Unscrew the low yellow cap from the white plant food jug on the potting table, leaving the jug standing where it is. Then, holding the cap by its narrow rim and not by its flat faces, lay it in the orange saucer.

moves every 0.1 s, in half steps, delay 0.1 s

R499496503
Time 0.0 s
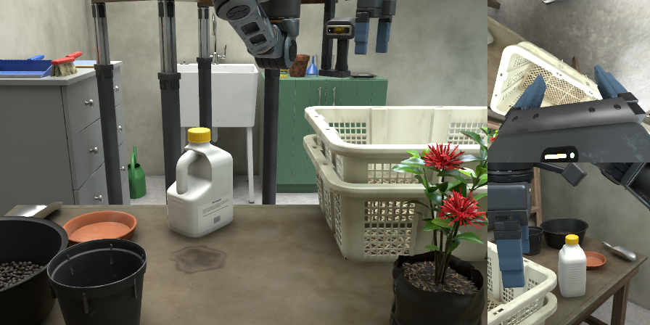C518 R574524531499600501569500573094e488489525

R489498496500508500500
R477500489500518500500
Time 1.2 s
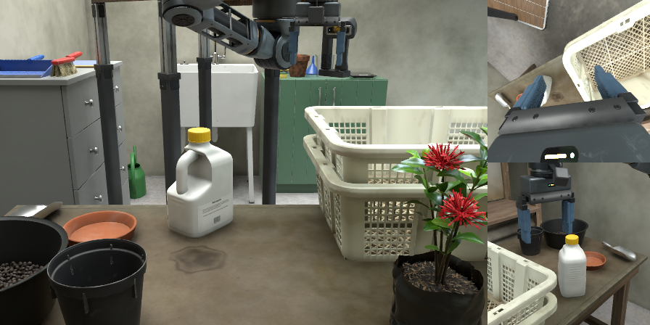C518 R531530506500600501591500459094e454493544

R406510447498574501500e461496543
R406512447498576501500e466502536
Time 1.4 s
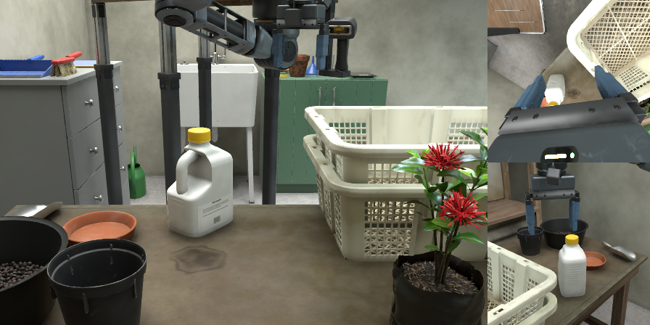C518 R521531500500600501576500436094e449493549

R406514447498578501500e471512527
R406516447498576501500e475512523
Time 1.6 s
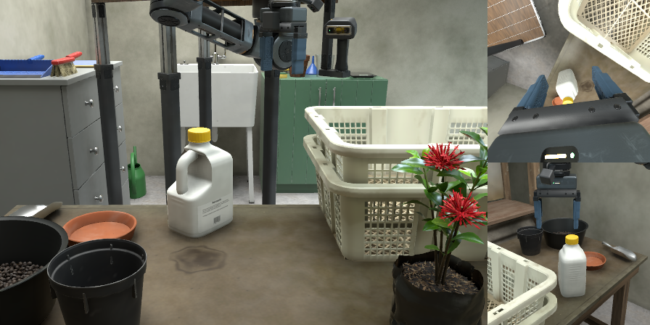C518 R511533494500600501554500416076e446494552

R406516447498574501500e482502522
R409516448498574501500
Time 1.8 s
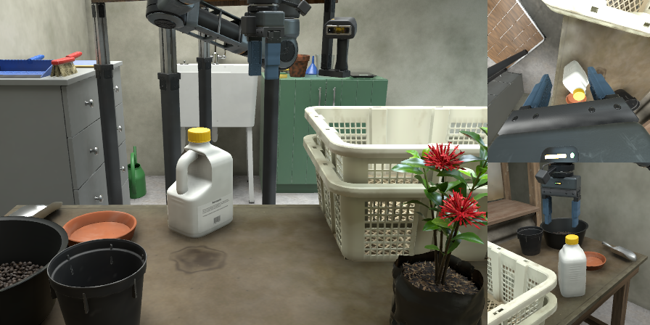C518 R500536488500600501527501404070e444495554

R409518448498576501500
R409520448498576501500
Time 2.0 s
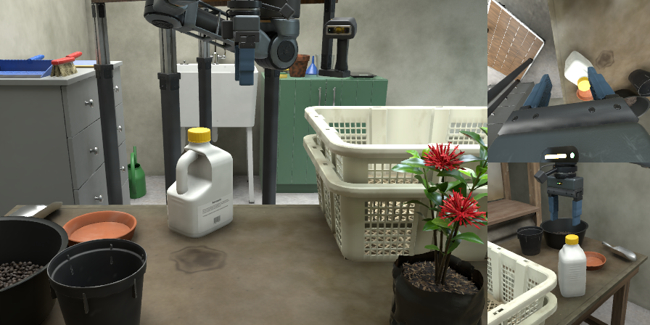C518 R491538482500600501499501400070e443496555

R416518453498570501500e497502504
R428516459498560501500e501502497
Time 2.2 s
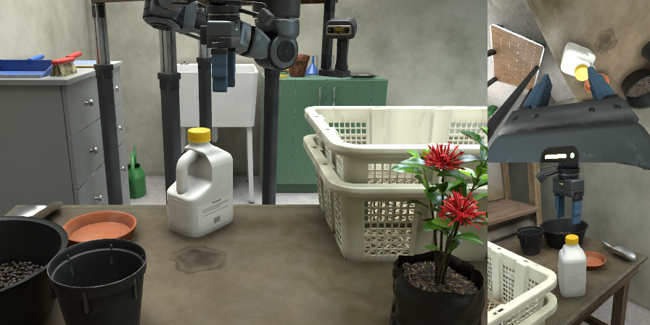C518 R481541476500600501471501404070e443496555

R445512468498546501500e502506495
R461510479498534501500e502506495
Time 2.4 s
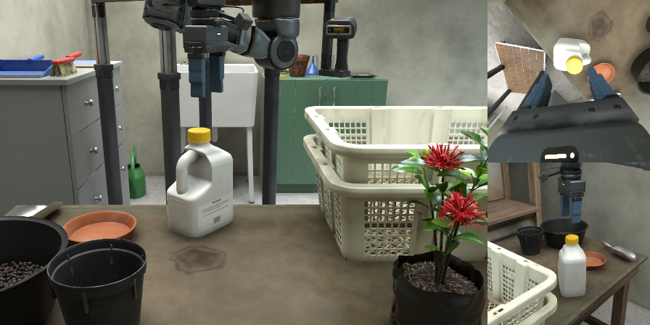C518 R475543472500600501454501411070e443497555

R476504487498520501500e502500499
R490500494498508501500e502500499
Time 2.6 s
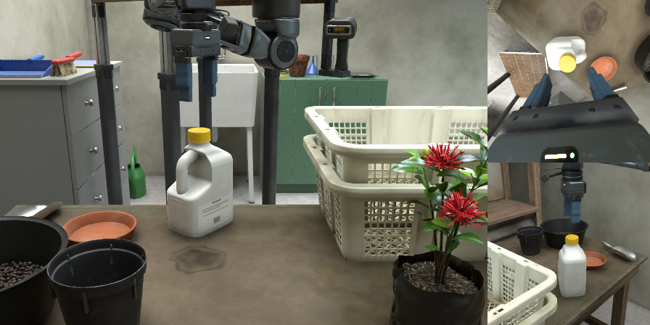C518 R472544471500600500446500416070e443497554

hold
R501496502500500500500
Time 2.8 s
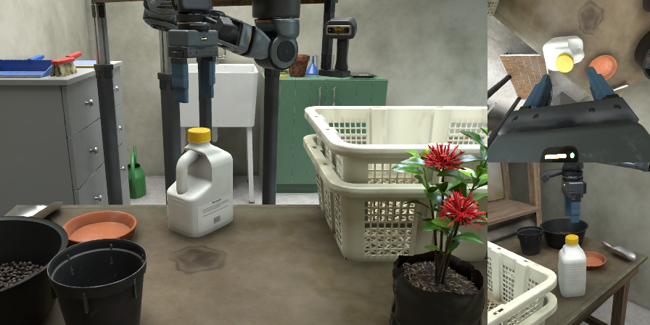C518 R471544470500600500445500416070e443497554

hold
hold
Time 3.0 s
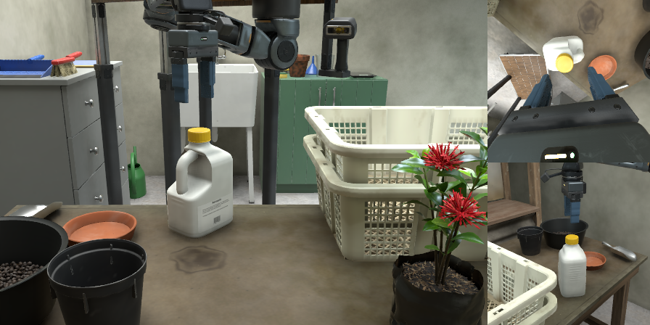C518 R471544470500600500445500416070e443497554

R500496504
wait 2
R501492506
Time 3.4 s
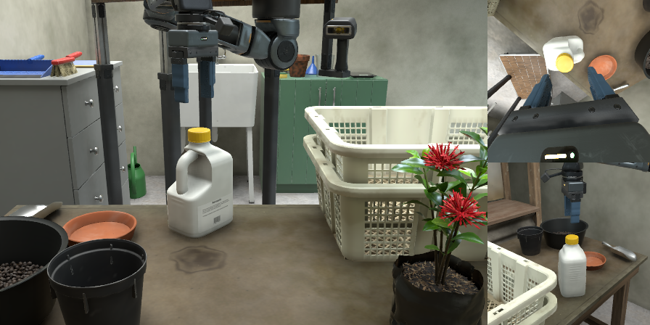C518 R471544470500600500445500416070e443497554

hold
hold
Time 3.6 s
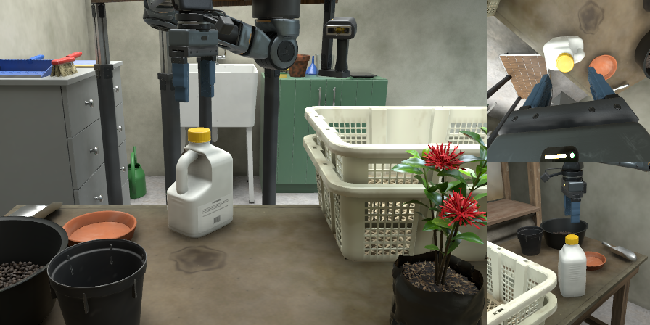C518 R471543471500600500445500416070e443497555

R500498504
R500506504
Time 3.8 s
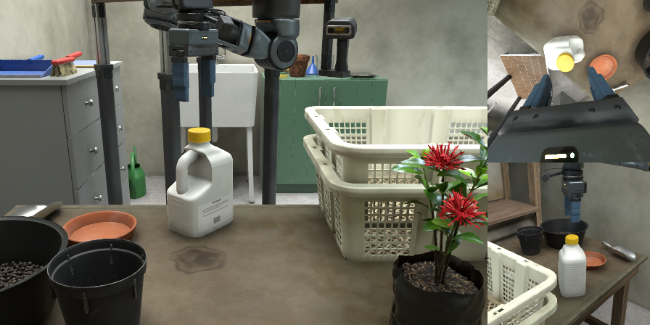C518 R471543471500600500446500416070e443497555

R501516506
R504528509
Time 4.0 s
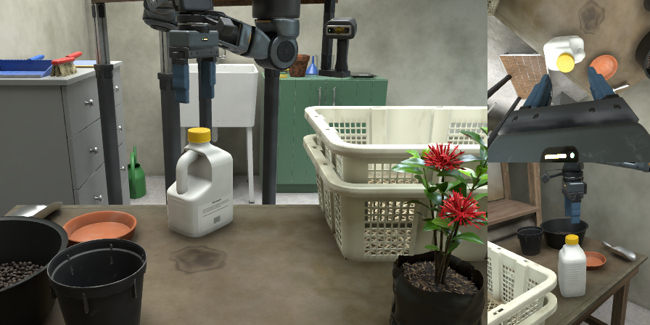C518 R472545471500600500446500416070e443498555

R505538511
R504548509
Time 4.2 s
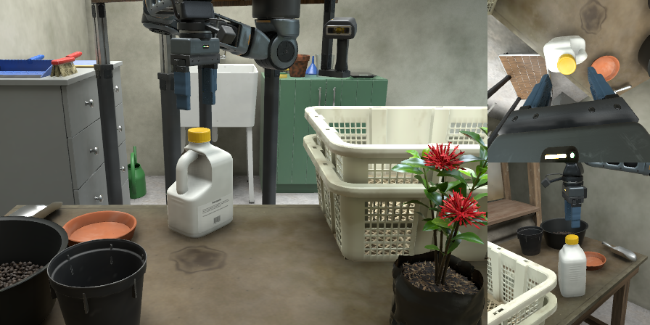C518 R472550472500600500446500416070e441501555

R502554510497500499490e487524506
R502550508
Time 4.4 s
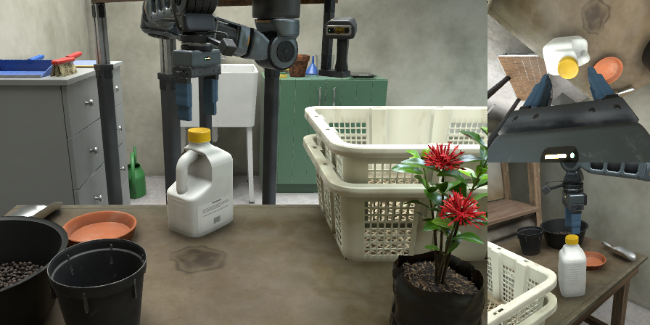C518 R473556473500600500445500416070e440504556

R500536504
R501524502
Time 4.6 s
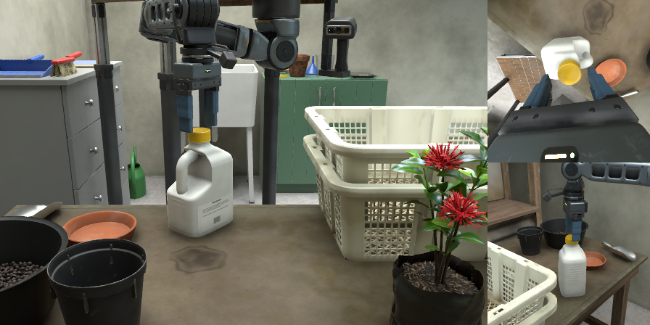C518 R473561473500600499445500416063e439506556

R501514502500500500460
R499506503500500500460
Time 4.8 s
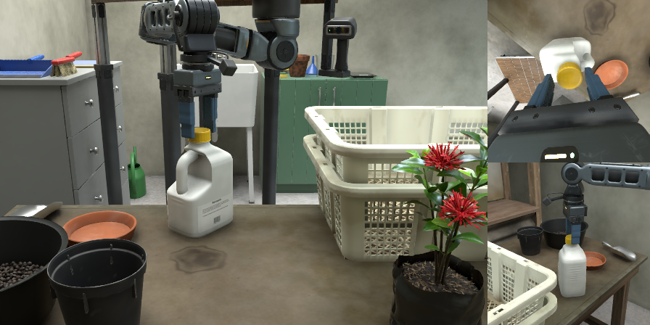C518 R473563473500600500445500416051e439507556

R499500503500500500460
R500500504500500500490
